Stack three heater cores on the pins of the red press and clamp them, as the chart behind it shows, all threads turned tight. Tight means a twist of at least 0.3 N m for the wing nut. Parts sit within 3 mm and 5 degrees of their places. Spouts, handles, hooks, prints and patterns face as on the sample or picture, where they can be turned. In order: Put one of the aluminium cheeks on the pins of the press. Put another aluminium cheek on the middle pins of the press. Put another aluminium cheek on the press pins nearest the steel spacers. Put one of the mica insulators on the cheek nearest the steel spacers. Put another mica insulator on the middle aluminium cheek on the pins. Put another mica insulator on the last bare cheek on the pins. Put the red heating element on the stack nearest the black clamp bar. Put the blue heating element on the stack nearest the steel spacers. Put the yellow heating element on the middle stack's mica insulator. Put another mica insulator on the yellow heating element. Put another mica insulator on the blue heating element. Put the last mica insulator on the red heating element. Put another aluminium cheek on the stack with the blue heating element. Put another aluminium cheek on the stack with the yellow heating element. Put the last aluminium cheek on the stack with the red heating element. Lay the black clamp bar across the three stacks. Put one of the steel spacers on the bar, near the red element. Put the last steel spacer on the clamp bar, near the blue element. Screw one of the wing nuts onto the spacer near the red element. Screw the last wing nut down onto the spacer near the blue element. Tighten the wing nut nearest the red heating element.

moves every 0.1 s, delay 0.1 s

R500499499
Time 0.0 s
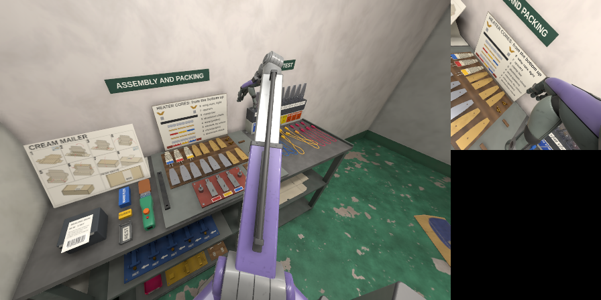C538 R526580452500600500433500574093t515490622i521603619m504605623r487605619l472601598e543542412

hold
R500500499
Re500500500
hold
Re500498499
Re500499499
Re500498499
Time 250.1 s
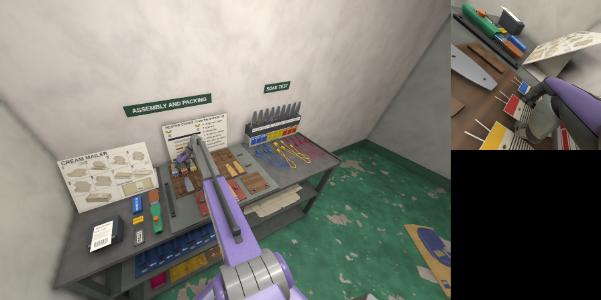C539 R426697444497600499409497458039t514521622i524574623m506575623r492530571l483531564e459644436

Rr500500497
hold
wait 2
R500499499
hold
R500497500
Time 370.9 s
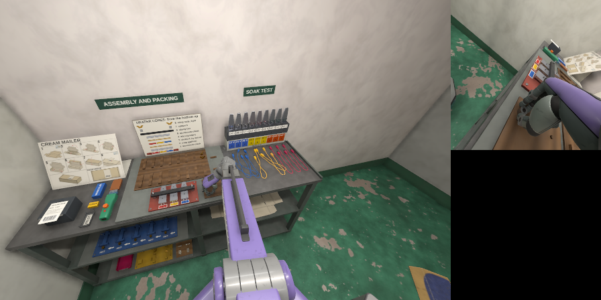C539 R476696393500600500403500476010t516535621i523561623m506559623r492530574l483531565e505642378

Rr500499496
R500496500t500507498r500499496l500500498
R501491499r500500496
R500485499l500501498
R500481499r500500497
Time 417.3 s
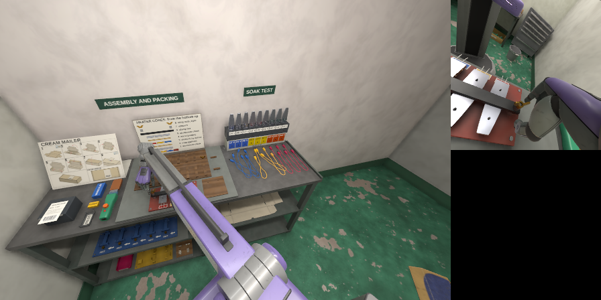C538 R396680393500600500495500400019t515523622i515579623m507536587r492531578l482532570e410628402

R504502495t500504500
R505502495t500504500
R504502495t500504500
R504502495t500504500
R503501496t500504500
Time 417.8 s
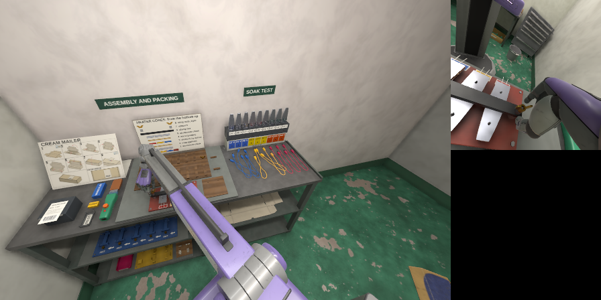C538 R398681390500600500495500400012t515530622i515578623m507536587r492531578l482532570e412629399

R503500496t500504500
R503500497t500504500
R503500497500502500500t500504500
R502499498500518500500t500504500
R502499499500540501500t500501499i500497500
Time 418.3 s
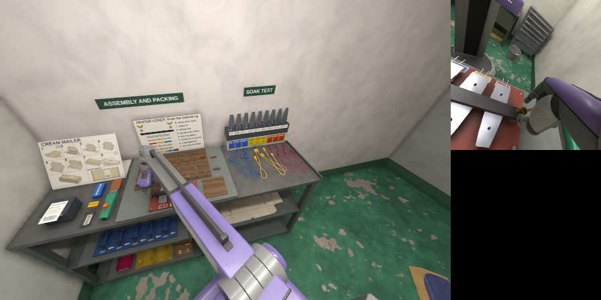C538 R398682389501600500492500400008t515534623i515578623m507536587r492531578l482532570e412630398

R502499500500556501500t501513494i501484498m500500498r500499498l501500499
R502499499500561501500t504527486i504468493m500498496r500499496l501499497
R501498499500562500500t507538476i506459485m500498496r500499496l502499496
R500498498500560501500m500498496r500499496l502499496
R500497498500544501500t508537476i504469485m500498496r500499496l502500496
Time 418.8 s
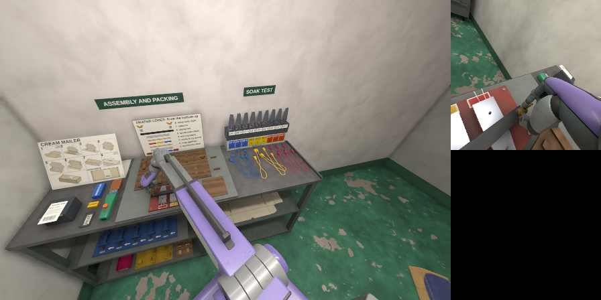C538 R399682389501600500412501453000t513538620i517561621m507534583r492530574l483531566e436630385

Rt509538476i504469485m500498496r500499496l501499496
R499498499501506501500t511538476i505468485m500499496r500499496l501499496
Rt511539475i504467484m500499496r500499496l500500497
R500498500t512540474m500499496r500499496l500500498
R500498500500508500500m500499496r500499496l500500498
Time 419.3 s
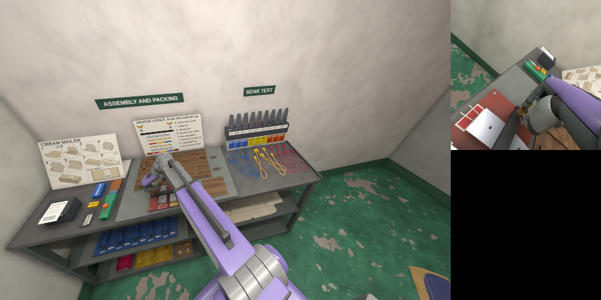C538 R399682389500600500404500471000t511538621i517561621m507534579r492529569l484530560e439630380

R499498500500529500500i505467484m500499496r500499496l500501498
R499498499500549500500m500499496
R500498500501560500500t513540474m500499496r500500497l500501499
R500499500501562500500m500499496
R499498501502561501500t514539474m500499496r500501498
